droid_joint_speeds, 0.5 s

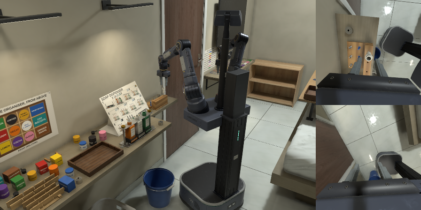R joints 34 15 8 95 -22 63 70, 401 -441 196, 0 0 -100, -100 -4 0, 55. L joints -39 39 -42 90 5 61 -68, 498 155 188, 0 0 -100, -94 -35 0, 39. Torso joints 580. Base. Camera -1305 1409 982, 76 -50 -41, -56 -83 -2

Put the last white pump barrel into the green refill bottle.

[0.00, 0.00, 0.00, 0.00, 0.00, 0.00, 0.00, 0.50, 0.00, 0.00, 0.00, 0.00, 0.00, 0.00, -0.01, 0.64, 0.000, 0.000, 0.000, 0.000]
